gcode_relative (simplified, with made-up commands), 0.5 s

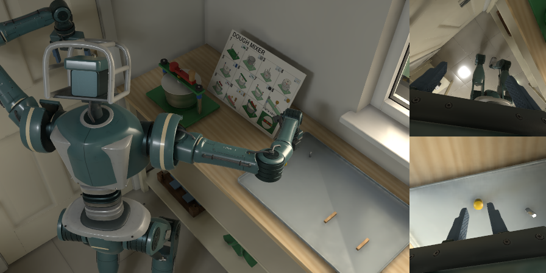R 296 -602 870, 0 0 -100, 78 -62 0, 35. L 357 218 1177, 0 0 -100, 0 -100 0, 110. Base. Camera -893 -510 2203, 68 13 -73, 18 -98 -1

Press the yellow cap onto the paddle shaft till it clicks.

T1 G91 G1 X0.0 Y-0.8 Z-2.9
